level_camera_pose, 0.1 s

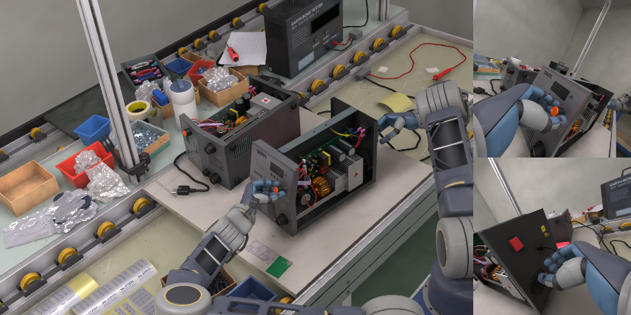R 272 1100 1404, -71 36 -60, -64 0 77, 14, tips 12 26 105, 18 53 106, 3 53 106, -10 53 102. L -14 1054 1171, 88 26 40, 39 10 -92, 15, tips 13 -26 105, 18 -54 106, 3 -54 105, -10 -49 102. Camera 2020, -7 62 78, 99 11 0
R568775601429536440436500577014t500500500i500500500m500500500r500500500 L496763543588526540539510408015t500500500i500500500m500500500r500500500

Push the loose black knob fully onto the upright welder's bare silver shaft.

L497764543588526540539510408001t501493498i499505498m500502500
